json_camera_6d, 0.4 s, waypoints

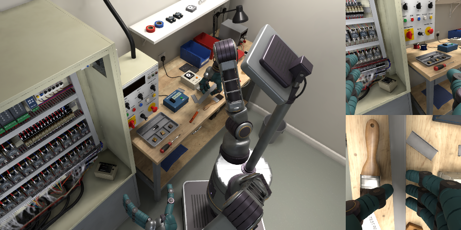R 282 -197 2020, -15 57 81, -79 -56 25, 26, tips 0 -38 231, 37 16 234, 0 16 234, -37 16 234. L -123 410 1297, -39 -67 63, 91 -19 36, 202, tips 0 120 232, 37 -117 234, 0 -117 234, -37 -117 234. Camera 1666, 3 -63 -77
{"right": {"position": [0.282, -0.197, 2.020], "rotation": [-0.596, 0.596, -0.538, -0.788, -0.563, 0.249], "gripper": 0.026, "thumb": [0.000, -0.038, 0.231], "index": [0.037, 0.016, 0.234], "middle": [0.000, 0.016, 0.234], "ring": [-0.037, 0.016, 0.234]}, "left": {"position": [-0.123, 0.410, 1.297], "rotation": [0.117, -0.720, -0.684, 0.913, -0.194, 0.360], "gripper": 0.202, "thumb": [0.000, 0.120, 0.232], "index": [0.037, -0.117, 0.234], "middle": [0.000, -0.117, 0.234], "ring": [-0.037, -0.117, 0.234]}}

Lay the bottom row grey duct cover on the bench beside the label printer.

{"right": {"position": [0.281, -0.183, 2.036], "rotation": [-0.598, 0.600, -0.532, -0.787, -0.566, 0.245], "gripper": 0.011, "thumb": [0.000, -0.004, 0.219], "index": [0.037, -0.002, 0.226], "middle": [0.000, -0.002, 0.226], "ring": [-0.037, -0.004, 0.225]}, "left": {"position": [-0.123, 0.410, 1.297], "rotation": [0.116, -0.719, -0.685, 0.912, -0.195, 0.360], "gripper": 0.202, "thumb": [0.000, 0.120, 0.232], "index": [0.037, -0.117, 0.234], "middle": [0.000, -0.117, 0.234], "ring": [-0.037, -0.117, 0.234]}}
